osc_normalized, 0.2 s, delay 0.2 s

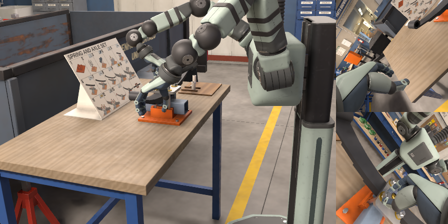R 475 -139 947, -4 1 -100, -96 26 4, 7, tips 13 24 104, 13 50 105, 6 37 53, -8 35 47. L 433 380 998, 0 -1 -100, -97 25 0, 40, tips 37 -22 103, 17 -75 105, 6 -75 107, -11 -74 102. Base. Camera 278 1467 1388, 10 -94 -34, -99 -10 -3

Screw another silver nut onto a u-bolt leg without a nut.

[0.009, 0.001, -0.004, 0.004, -0.007, -0.619, 1.00, 0.002, 0.029, -0.012, 0.004, -0.017, -0.010, 0.000, 0.003, -0.007, 0.000, 0.008, -0.004, 0.000, 0.001, 0.000, 0.000, 0.000, 0.000, 0.01, 0.000, 0.000, 0.000, 0.000, 0.000, 0.000, 0.000, 0.000, 0.000, 0.000, 0.000, 0.000, 0.000, 0.000, 0.000]
